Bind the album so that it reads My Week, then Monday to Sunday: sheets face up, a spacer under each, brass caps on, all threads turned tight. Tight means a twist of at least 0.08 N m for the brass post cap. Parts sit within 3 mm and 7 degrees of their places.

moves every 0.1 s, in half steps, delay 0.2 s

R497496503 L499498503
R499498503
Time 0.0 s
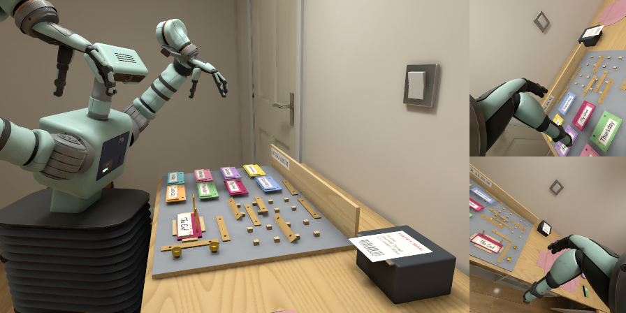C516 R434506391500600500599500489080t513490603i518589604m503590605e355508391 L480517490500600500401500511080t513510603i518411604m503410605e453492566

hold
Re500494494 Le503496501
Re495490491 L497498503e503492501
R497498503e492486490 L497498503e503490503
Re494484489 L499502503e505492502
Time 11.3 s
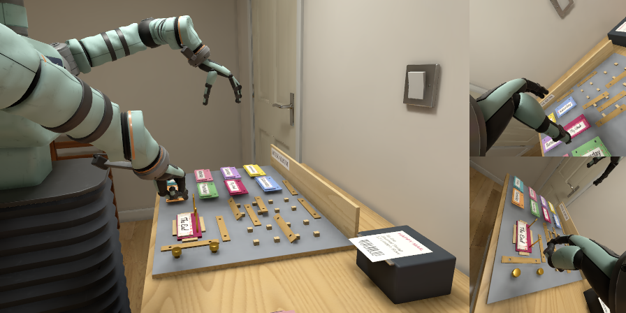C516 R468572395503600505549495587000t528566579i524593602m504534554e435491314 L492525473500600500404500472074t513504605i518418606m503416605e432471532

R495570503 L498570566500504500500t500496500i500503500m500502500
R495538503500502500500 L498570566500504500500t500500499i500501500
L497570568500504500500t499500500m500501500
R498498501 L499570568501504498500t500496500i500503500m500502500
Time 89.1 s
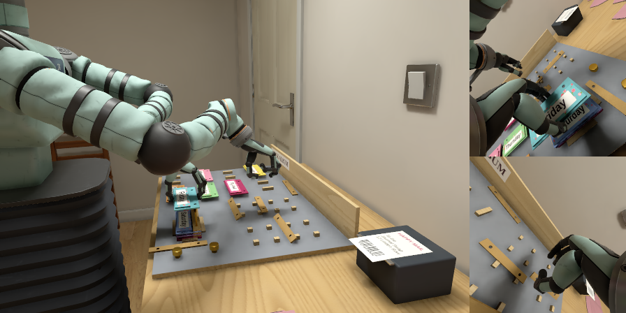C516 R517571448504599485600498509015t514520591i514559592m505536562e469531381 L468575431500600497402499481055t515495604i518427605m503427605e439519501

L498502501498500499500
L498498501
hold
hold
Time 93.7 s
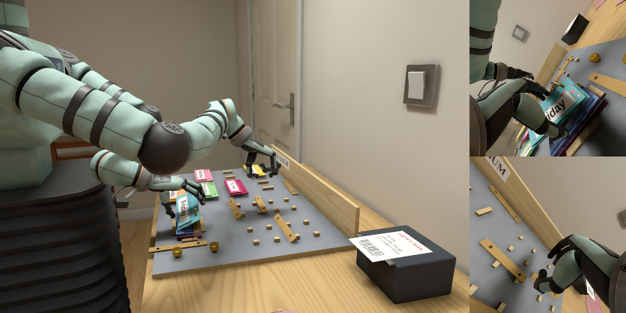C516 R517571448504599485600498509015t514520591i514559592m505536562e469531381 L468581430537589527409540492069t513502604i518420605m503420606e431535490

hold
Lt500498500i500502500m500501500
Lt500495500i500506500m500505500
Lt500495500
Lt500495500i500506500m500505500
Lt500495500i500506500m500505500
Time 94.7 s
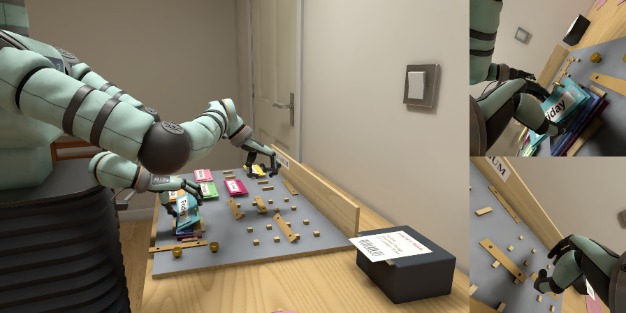C516 R517571448504599485600498509015t514520591i514559592m505536562e469531381 L468581431538588528409541492055t513496604i518428605m503428606e431536489

Lt500493500
Lm500502500
hold
hold
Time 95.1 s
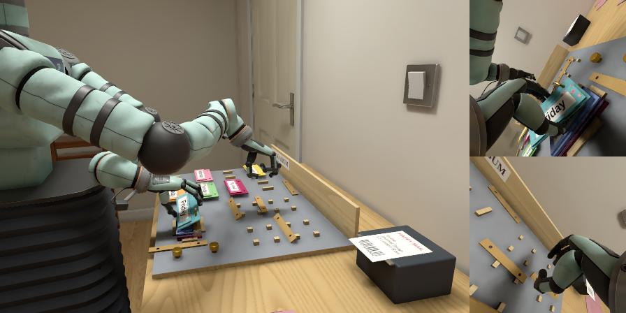C516 R517571448504599485600498509015t514520591i514559592m505536562e469531381 L468581431538588528409541492055t513495604i518428605m503428605e431536489

L498496501499500502500e496506505
L498494501496500505500e493510508
L499490502491498510500e494508515
L499490502487498515500e499502516
L499488502484498518500
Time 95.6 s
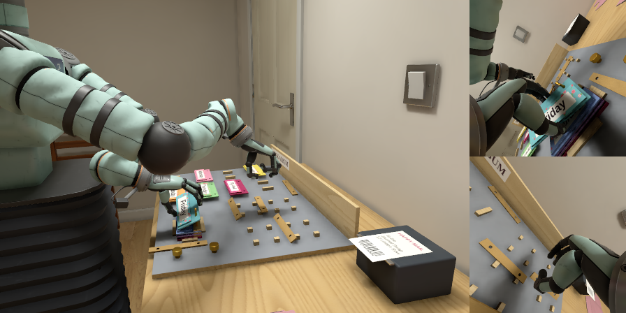C516 R517571448504599485600498509015t514520591i514559592m505536562e468531381 L468580431533591525408537490055t513495604i518428605m503428605e429537491

L501486504484498520500
L501486502483498522500
L499486502481498522500e508486521
L499486504482498520500e515478521
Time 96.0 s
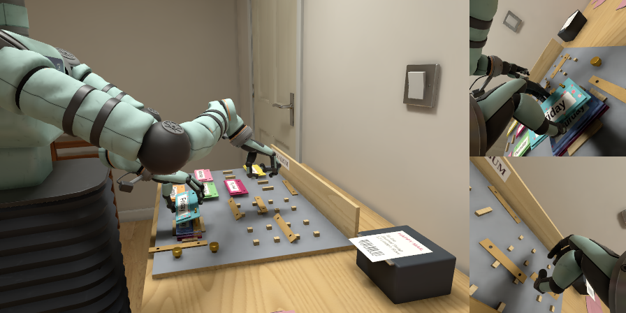C516 R517571448504599485600498509015t514520591i514559592m505536562e468531381 L468579431518597514403520485055t513495604i518428605m503428605e430536495

L499488504484496518500e513480518
L499490502487498515500
L499492502490500512500
L499496502496498507500
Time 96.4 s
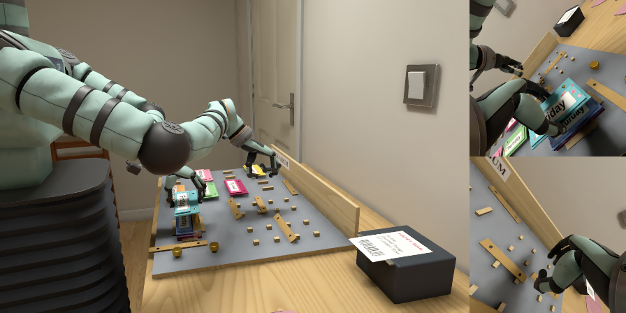C516 R517571448504599485600498509015t514520591i514559592m505536562e469531381 L468577431504600502402504482055t513495604i518428605m503428605e432533500

L498500501
L498502501500500500500
L498502501
hold
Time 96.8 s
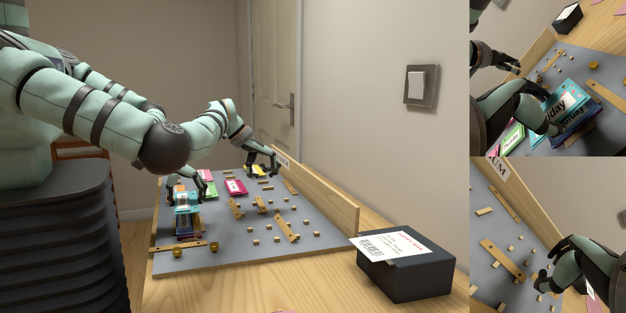C516 R517571448504599485600498509015t514520591i514559592m505536562e469531381 L468577431500600500402500481055t513495604i518428605m503428605e432533500

hold
hold
L498508499
L496518499
L496526501
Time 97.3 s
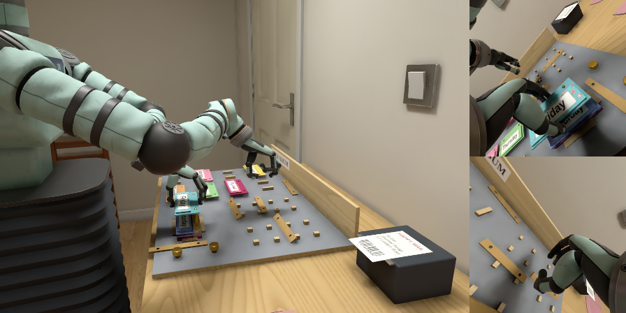C516 R517571448504599485600498509015t514520591i514559592m505536562e469531381 L468578431501600500402501481055t513495604i518428605m503428605e432533500

L498532501
L498530501
L498524501
L498512501
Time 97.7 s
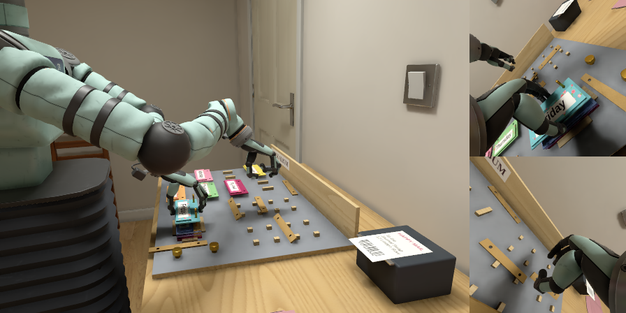C516 R517571448504599485600498509015t514520591i514559592m505536562e469531381 L468585431500600500402500481055t513495604i518428605m503428605e431536500

hold
hold
hold
Lt501497500i500502500m500501500
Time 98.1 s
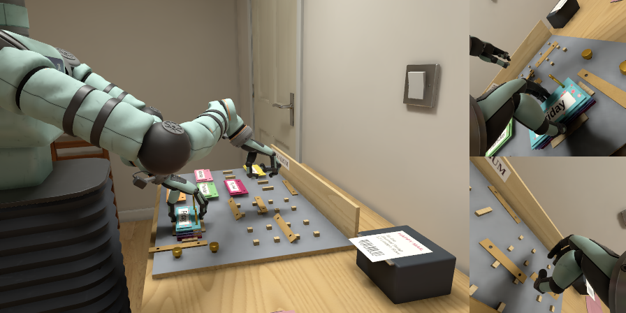C516 R517571448504599485600498509015t514520591i514559592m505536562e469531381 L468587431500600500402500481055t513496604i518428605m503428605e430536500

Lt500501500i500501500m500501500
Li500499500m500499500
Lt500502500i500498500m500498500
Lt500502500i500497500m500497500
Lt500503500i500497500m500496500
Lt500504500i500494500m500495500
Lt500502500
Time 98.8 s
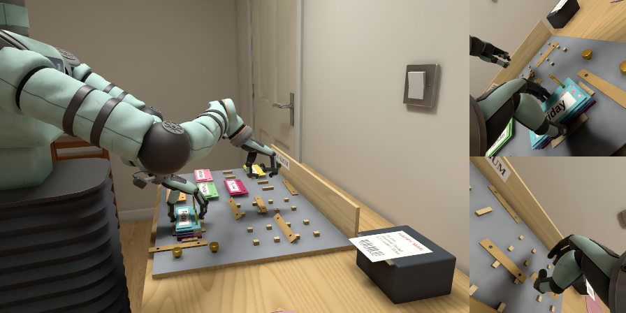C516 R517571448504599485600498509015t514520591i514559592m505536562e469531381 L468587431500600500402500481061t513498604i518425605m503425605e430536500

hold
hold
hold
hold
hold
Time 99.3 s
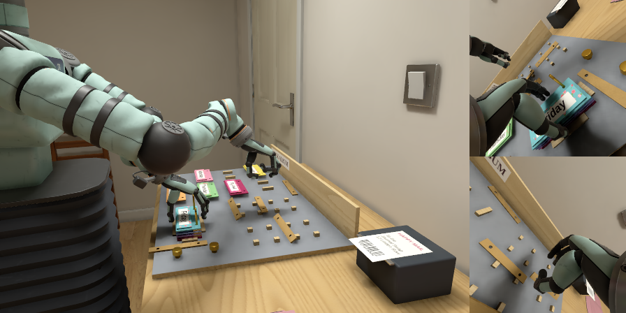C516 R517571448504599485600498509015t514520591i514559592m505536562e469531381 L468587431500600500402500481067t513501604i518421605m503421605e430536500

hold
L498486501
L499464502
L501442511e513478514
L500426527e514472529
L504438551
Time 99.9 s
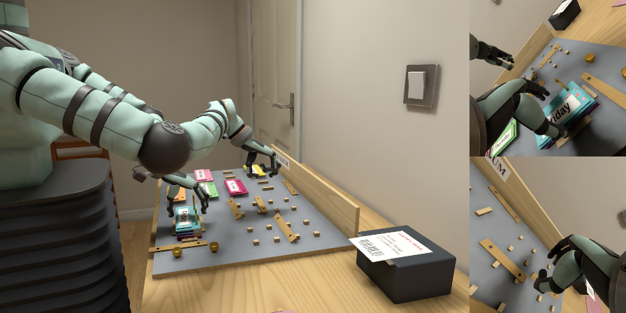C516 R517571448504599485600498509015t514520591i514559592m505536562e468531381 L468580432501600500402501481067t513501604i518421605m503421605e432534501

L506468579
L510496595
L511514599
L509524598
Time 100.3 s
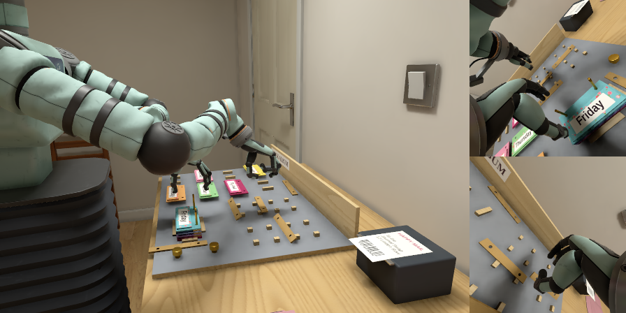C516 R517571448504599485600498509015t514520591i514559592m505536562e468531381 L471573450501600500402501481067t513501604i518421605m503421605e430531516

L510528596e466486582
R497506503 L510528595
R495522509 L510526595
R493538517 L509524590
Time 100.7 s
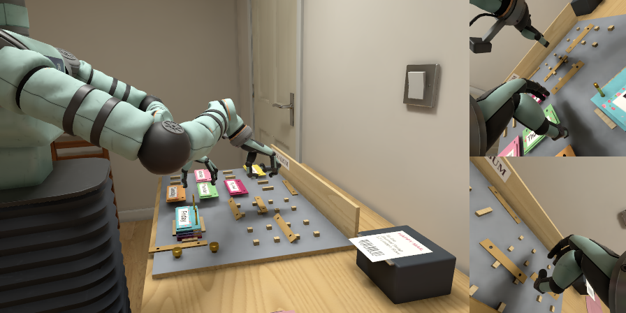C516 R517572449504599485600498509015t514520591i514559592m505536562e468531382 L473579469501600500402500481067t513501604i518421605m503421605e422529535

R493552523 L508522579
R493556525 L505514556500502500500
R493554523 L502504523
R496540515 L499498504
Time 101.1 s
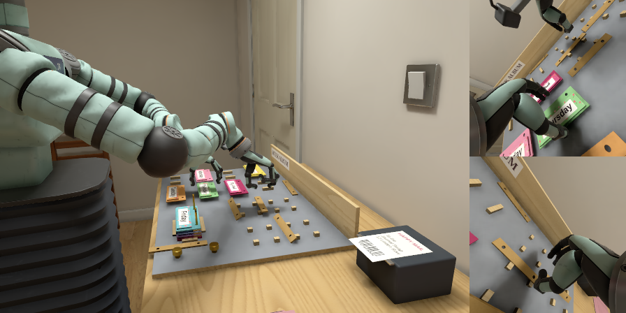C516 R516583453504599485600498509015t514520591i514559592m505536562e466535387 L475584486500600500402500482067t513501604i518421605m503421605e414526546

R496516505
hold
R496496499
hold
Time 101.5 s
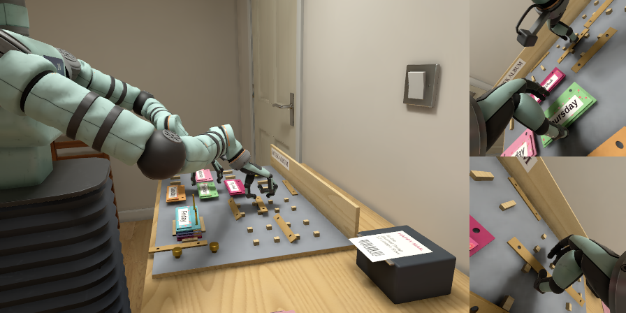C516 R516589456504599485600498509015t514520591i514559592m505536562e465536390 L475585487500600500402500482067t513501604i518421605m503421605e414526546

hold
hold
R499496498 L499496496
hold
R499496498
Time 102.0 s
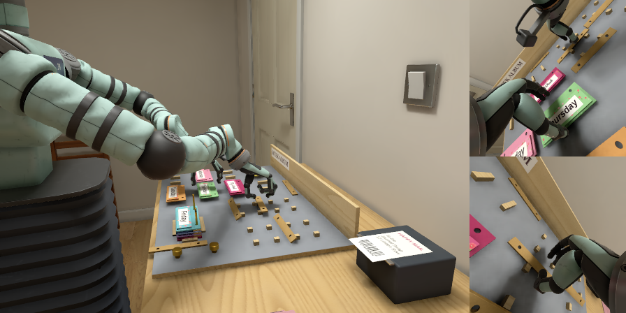C516 R516589456504599485600498509015t514520591i514559592m505536562e465536390 L475584486500600500402500482067t513501604i518421605m503421605e414526546

hold
hold
R499510498502498501500
R501524498
R501524498502498499500
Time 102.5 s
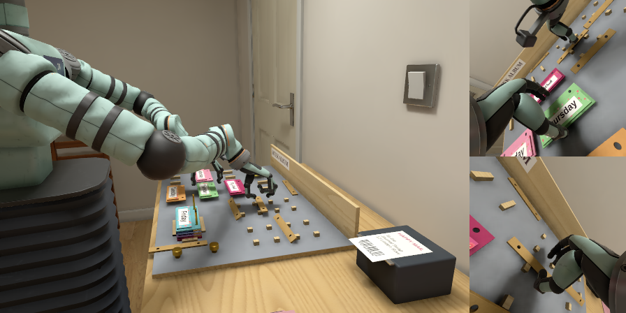C516 R516589456504599485600498509015t514520591i514559592m505536562e464536389 L475584486500600500402500482067t513501604i518421605m503421605e414526546

R498518499
R498510499
R498504499 L498498499
hold
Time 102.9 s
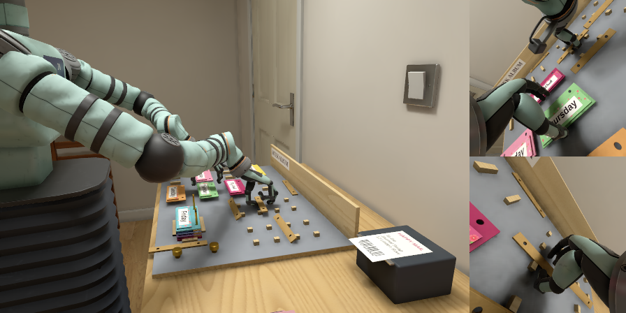C516 R516594455504599487599497511015t514520591i514559592m505536562e463538390 L475584486500600500402500482067t513501604i518421605m503421605e414526546

R499498498
hold
hold
Rt500503500i500497499
R498498499t501505500i501494500
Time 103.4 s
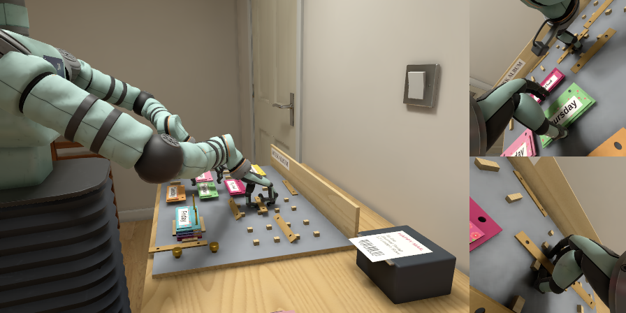C516 R516595455504599487599497511015t514520591i514559592m505536562e463538390 L475585486500600500402500482067t513501604i518421605m503421605e414526546

hold
Rt500503500i500495500
Ri501494500
Rt500501500i500496500
Rt500499499i501498499
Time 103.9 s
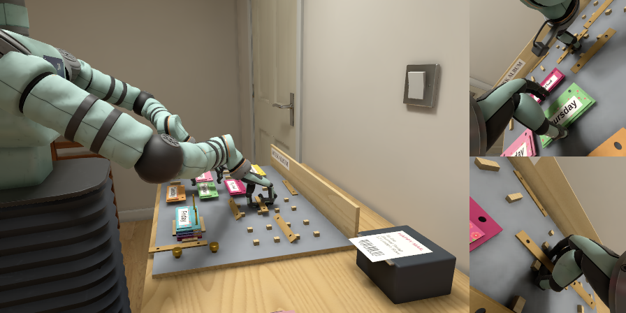C516 R516595455504599487599497510007t515524591i515553592m505536562e463538390 L475585486500600500402500482067t513501604i518421605m503421605e414526546

Rt500502498i500497497m500500498
Rt500504498i501496497m500500497
hold
Rt501505498i501495498m500500497
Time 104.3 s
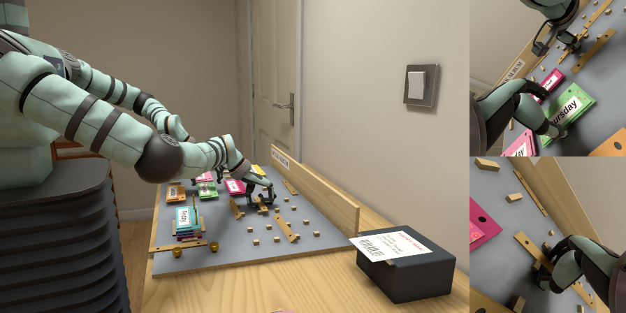C516 R516595455504599487599497511007t514524590i515551591m505536560e463538390 L475585486500600500402500482067t513501604i518421605m503421605e414526546

hold
Rm500500497
Rt500504499
hold
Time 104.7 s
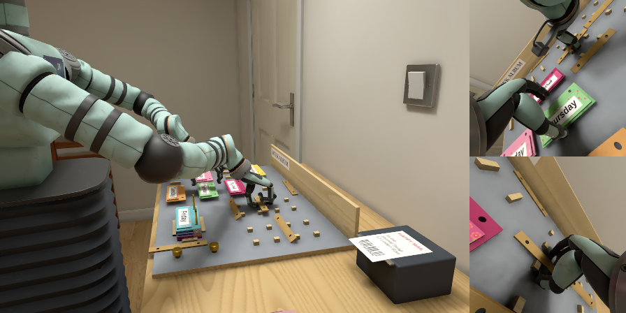C516 R516595455504599487599497511006t515525590i515551591m505537558e463538390 L475585486500600500402500482067t513501604i518421605m503421605e414526546

Ri501494498m500500498
R498494499
R497480497e509490498
R495464494m500501498
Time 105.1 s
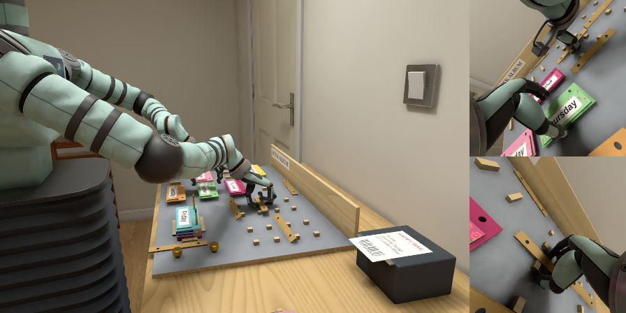C516 R516595455504599487599497511006t515525590i515551592m505537555e463538390 L475585486500600500402500482067t513501604i518421605m503421605e414526546

R488444484
R475432470
R457440448503496503500
R442456427503494503500e491504408
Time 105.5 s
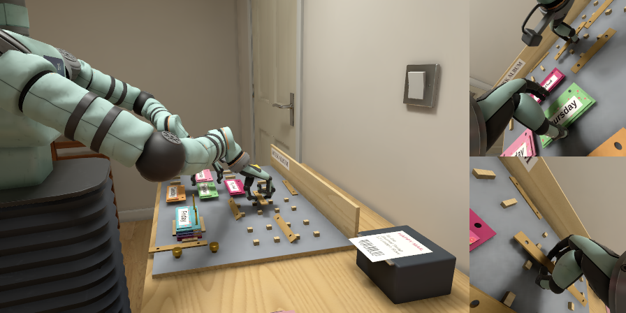C516 R515586453504599487599497511006t515525590i515551592m505537553e465536384 L475585486500600500402500482067t513501604i518421605m503421605e414526546

R433472416503496503500e483502401 L499496498
R431484414505496504500
R431486414503494503500
R431488415503494505500
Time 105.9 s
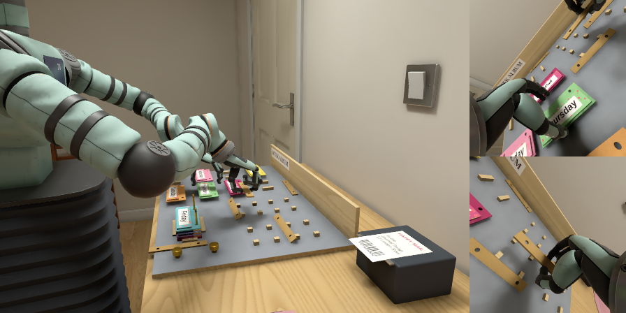C516 R502578438503600491599498514006t515525590i515551592m505538553e461537362 L475584486500600500402500482067t513501604i518421605m503421605e414526546

R439490424503496505500
R447492437501496502500
R469494464501498502500
R489496488
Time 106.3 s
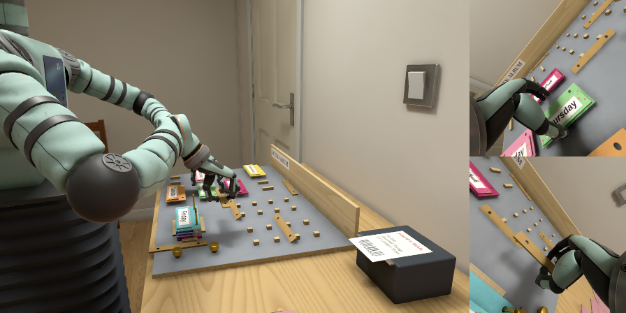C516 R488576420502600494598499518006t515525590i515551592m505538553e452534343 L475584486500600500402500482067t513501604i518421605m503421605e414526546

R498498499
hold
hold
hold
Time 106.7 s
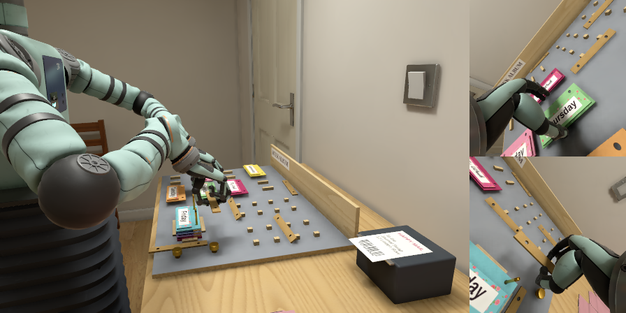C516 R486576417501600494598500519006t515525590i515551592m505538553e452534341 L475585486500600500402500482067t513501604i518421605m503421605e414526546

Rt501505498m499498500
hold
hold
Rm500498500
hold
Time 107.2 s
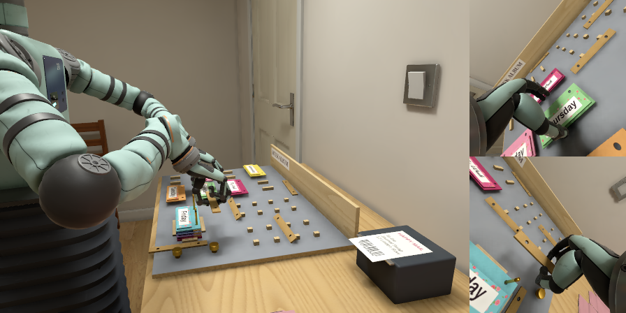C516 R486575417501600494598500519006t515525590i515551592m505536553e452534341 L475584486500600500402500482067t513501604i518421605m503421605e414526546

Rm500499501
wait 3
R478500519501500498500e504512516 L498510499
R458502538503500497500e503528532 L498522499
R452502544505500497500 L498522501
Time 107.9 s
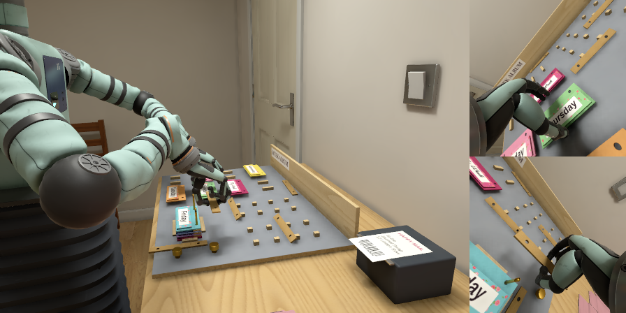C516 R483576420502600495598499519005t515525590i515551592m504534554e452535342 L475587486500600500402500482067t513501604i518421605m503421605e414527545

R454500543 L499518502e504504495
R463500533502500499500 L498512499
R475502522 L498506499
R486504513
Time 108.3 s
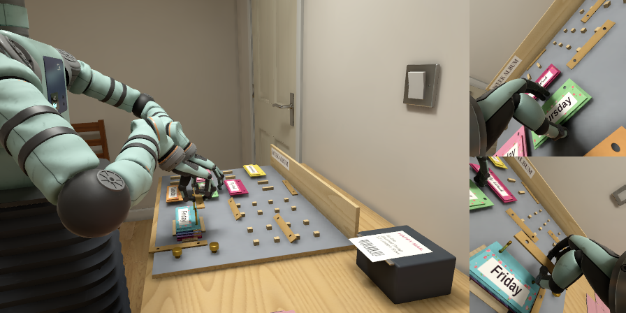C516 R475577428503600497598498519005t515525590i515551592m504534554e451543350 L475590486500600500402500482067t513501604i518421605m503421605e414529545

R492506506
R496504501
R498504499
R498504499
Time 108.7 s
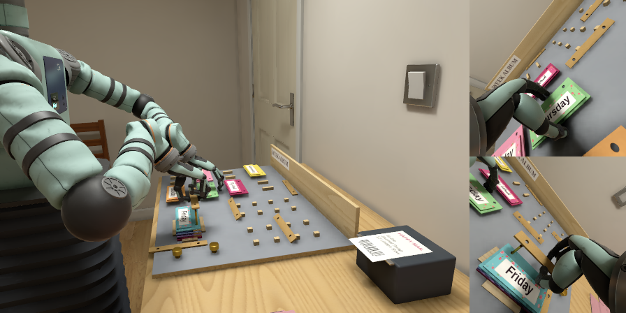C516 R473578430503600497598498519005t515525590i515551592m504534554e450545352 L475591486500600500402500482067t513501604i518421605m503421605e414529545

R498504499
R498504499
R498504499
hold
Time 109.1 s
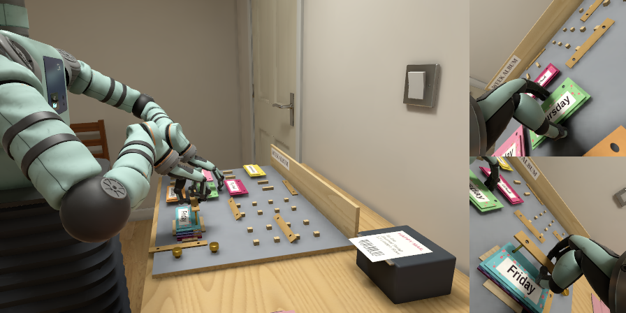C516 R473580430503600497598498519005t515525590i515551592m504534554e450545352 L475591486500600500402500482067t513501604i518421605m503421605e414529545

hold
hold
R498496501498502499500
R499494502496502499500
